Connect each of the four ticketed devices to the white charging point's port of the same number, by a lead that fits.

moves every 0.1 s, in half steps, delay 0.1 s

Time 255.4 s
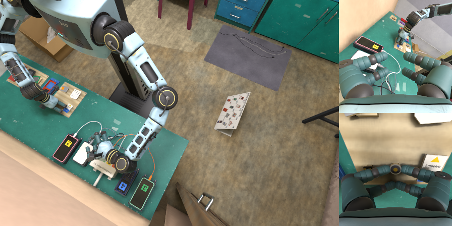C571 R339739346500600500589500454016t519484609i519516609m481506608r481494608e301663408 L413691285416528546531454583026t519521609i519479609m481479609r481520609e498657323

Rt500495500i500505500m500505500r500495500
Rt500492500i500507500m500513500r500488500
Rt500496500i500504500m500512501r500488501
Rt500500501i500500501
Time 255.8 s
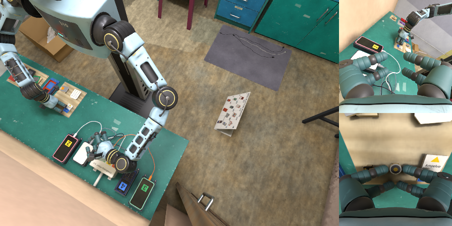C571 R339739346500600500589500454026t519479609i519521609m481511608r481489608e301663408 L413691285416528546531454583026t519521609i519479609m481479609r481520609e498657323

Rt500502500i500498500
R500496502
R500490502
R500480502
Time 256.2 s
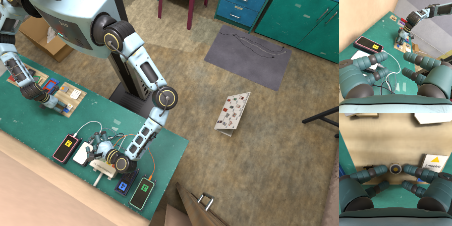C571 R339739346500600500589500454027t519479609i519521609m481520609r481480609e300663408 L413691285416528546531454583026t519521609i519479609m481479609r481520609e498657323

R500470502498502500500
R498460501495512495500
R494450501493526486500
R487438501490546473500
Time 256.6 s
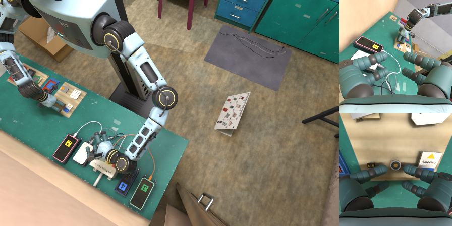C571 R339735345501600499588499452026t519479609i519521609m481520609r481479609e299661409 L413691285416528547531454583026t519521609i519479609m481479609r481520609e498657323

R480428499489564462500
R476420498489576452500
R472416495492580447500
R470418495498582442500
